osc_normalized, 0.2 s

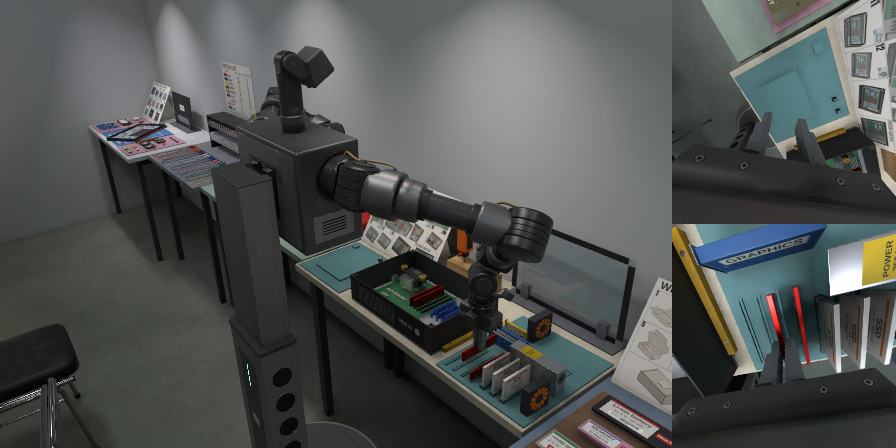R 355 -387 83, 0 0 -100, 3 -100 0, 5. L 372 373 232, 0 0 -100, 80 -61 0, 33. Base. Camera -601 -1277 1054, 46 78 -42, 84 -53 -7

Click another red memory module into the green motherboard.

[-0.001, -0.001, 0.239, 0.000, 0.000, 0.000, 1.00, 0.000, 0.000, 0.000, 0.000, 0.000, 0.000, 0.39, 0.000, 0.000, 0.000]
